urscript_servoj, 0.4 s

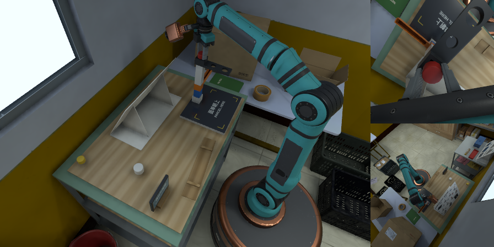R joints 26 2 82 0 97 -77, 604 -261 336, -1 0 -100, -78 62 0, 37. Base. Camera 297 618 959, 25 -58 -78, -90 -43 4
servoj([0.4466, 0.0271, 1.4261, -0.0040, 1.6898, -1.3464])
rq_move(169)
set_base([0.000, 0.000, 0.0000])

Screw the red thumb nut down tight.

servoj([0.4473, 0.0256, 1.4287, -0.0001, 1.6843, -0.3243])
rq_move(192)
set_base([0.000, 0.000, 0.0001])
